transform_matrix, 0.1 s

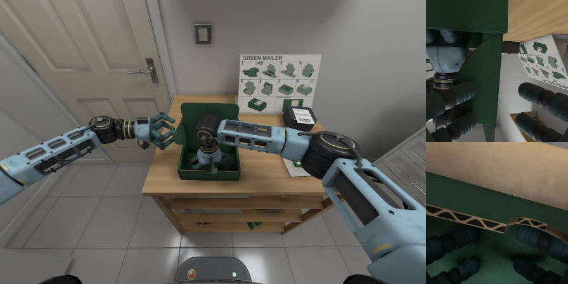R 451 14 -4, 0 -1 -100, -24 97 -1, 34, tips 19 -25 110, 19 25 109, -19 24 109, -19 -25 109. L 521 133 147, 22 -95 -21, 97 23 0, 40, tips 19 28 112, 19 -28 112, -19 -29 113, -19 28 112. Base. Head 0 47. Camera 133 2 502, 68 0 -73, 0 -100 0
right matrix: -0.971 -0.239 0.002 0.451 -0.239 0.971 -0.006 0.014 0.000 -0.006 -1.000 -0.004; gripper: 0.034; thumb: 0.019 -0.025 0.110; index: 0.019 0.025 0.109; middle: -0.019 0.024 0.109; ring: -0.019 -0.025 0.109
left matrix: -0.044 0.974 0.222 0.521 0.203 0.226 -0.953 0.133 -0.978 0.004 -0.208 0.147; gripper: 0.040; thumb: 0.019 0.028 0.112; index: 0.019 -0.028 0.112; middle: -0.019 -0.029 0.113; ring: -0.019 0.028 0.112
base: 0.000 0.000 0.000
head: -0.002 0.821

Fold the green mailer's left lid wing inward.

right matrix: -0.971 -0.239 -0.001 0.450 -0.239 0.971 -0.007 0.014 0.002 -0.007 -1.000 -0.009; gripper: 0.038; thumb: 0.019 -0.026 0.110; index: 0.019 0.029 0.112; middle: -0.019 0.028 0.112; ring: -0.019 -0.027 0.111
left matrix: -0.030 0.988 0.154 0.514 0.205 0.157 -0.966 0.111 -0.978 0.003 -0.207 0.147; gripper: 0.039; thumb: 0.019 0.029 0.112; index: 0.019 -0.028 0.113; middle: -0.019 -0.030 0.114
head: 0.001 0.820
